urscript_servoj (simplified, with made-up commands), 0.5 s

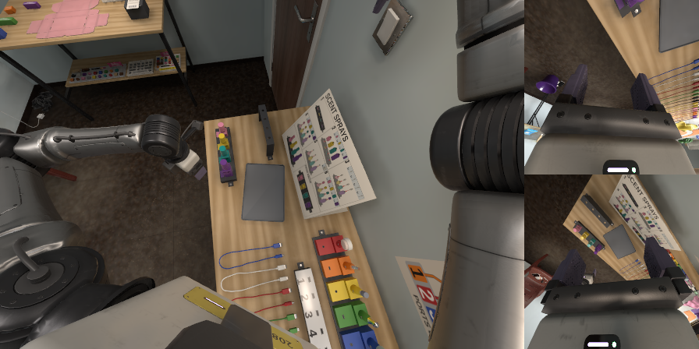R joints 106 -6 -62 41 75 -107 47, 640 44 591, 22 10 -97, 0 -99 -10, 94. L joints 48 75 -59 140 76 -91 51, 323 318 241, 0 0 -100, -18 -98 0, 70. Torso joints 387. Base. Head 24 69. Camera 211 23 750, 33 15 -93, 40 -91 0
right: servoj([1.8566, -0.1063, -1.0800, 0.7139, 1.3058, -1.8610, 0.8208])
right: rq_move(0)
left: servoj([0.8315, 1.3106, -1.0253, 2.4371, 1.3233, -1.5901, 0.8893])
left: rq_move(66)
set_torso([0.387])
set_base([0.000, 0.000, 0.0000])
set_head([0.4154, 1.2015])

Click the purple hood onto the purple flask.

halt
